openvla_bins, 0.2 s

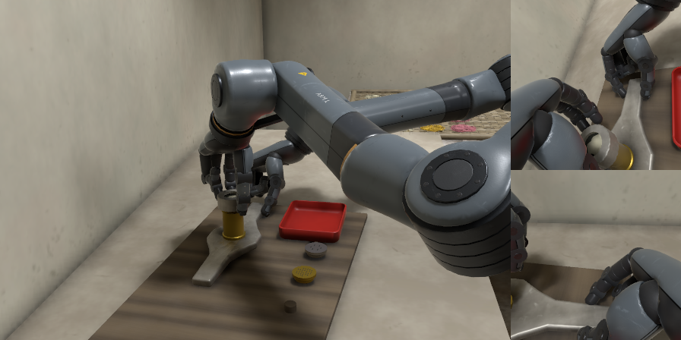R -1 67 1006, -18 97 -17, -85 -7 52, 14, tips 17 24 123, 25 64 125, 6 45 64, -14 43 57. L -35 44 881, 4 94 32, 39 28 -88, 56, tips 17 -10 123, 27 -83 125, 6 -83 125, -13 -40 66. Base. Camera 1230, -4 -94 -34

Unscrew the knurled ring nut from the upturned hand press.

128 128 128 128 128 128 1 128 128 128 128 128 128 128 128 128 128 128 128 128 128 128 131 204 155 140 128 126 128 128 131 128 128 131 128 128 128 128 128 128 128
